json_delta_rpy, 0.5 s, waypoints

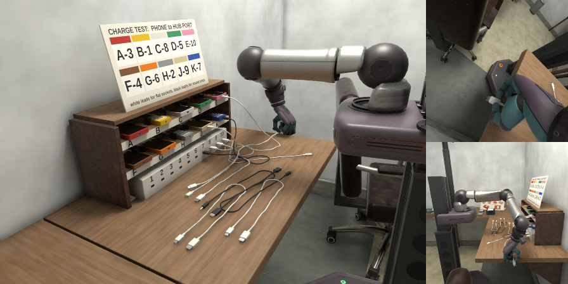R 390 -355 -12, 31 -1 -95, -95 11 -31, 4, tips 18 32 107, 18 59 108, 7 44 68, -10 41 59, -21 40 54. Base. Camera 111 922 479, 40 -84 -37, -91 -41 -5

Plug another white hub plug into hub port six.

{"arm": {"position": {"x": -10.4, "y": 7.9, "z": 24.5}, "rotation": {"roll": -9.7, "pitch": 8.8, "yaw": -6.9}, "grip": 0.00, "thumb": {"thumb_x": 0.0, "thumb_y": 4.0, "thumb_z": -2.9}, "index": {"index_x": 1.0, "index_y": -6.1, "index_z": -2.9}, "middle": {"middle_x": -0.1, "middle_y": 0.0, "middle_z": -4.6}, "ring": {"ring_x": 0.0, "ring_y": 0.4, "ring_z": -2.0}, "little": {"little_x": -0.1, "little_y": 1.2, "little_z": -2.4}}}
